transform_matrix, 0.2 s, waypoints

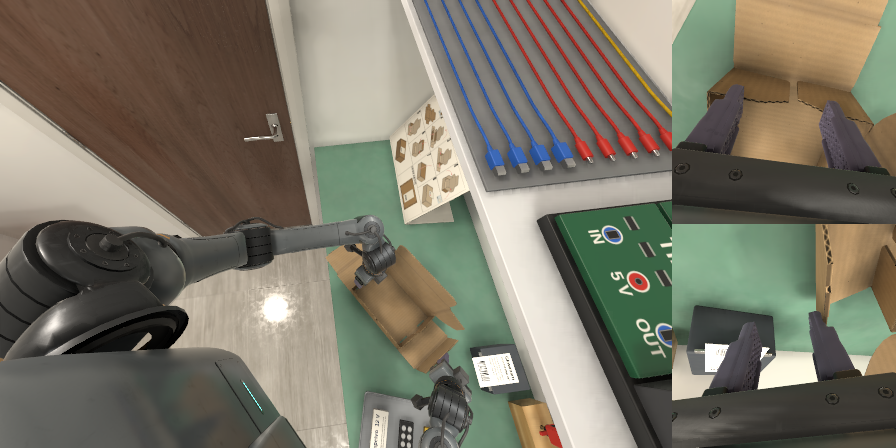R 396 -228 97, 53 -4 -85, 7 100 0, 46. L 404 116 82, -3 0 -100, 100 -3 -3, 72. Base. Camera 199 43 971, 26 29 -92, 75 -67 0
right matrix: -0.847 0.068 0.527 0.396 0.055 0.998 -0.040 -0.228 -0.529 -0.005 -0.849 0.097; gripper: 0.046
left matrix: 0.034 0.999 -0.034 0.404 0.999 -0.034 0.003 0.116 0.002 -0.034 -0.999 0.082; gripper: 0.072
base: 0.000 0.000 0.000

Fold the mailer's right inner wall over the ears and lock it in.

right matrix: -0.848 0.068 0.526 0.399 0.056 0.998 -0.038 -0.192 -0.527 -0.002 -0.850 0.126; gripper: 0.059
left matrix: 0.036 0.998 -0.048 0.399 0.999 -0.036 0.004 0.117 0.003 -0.049 -0.999 0.073
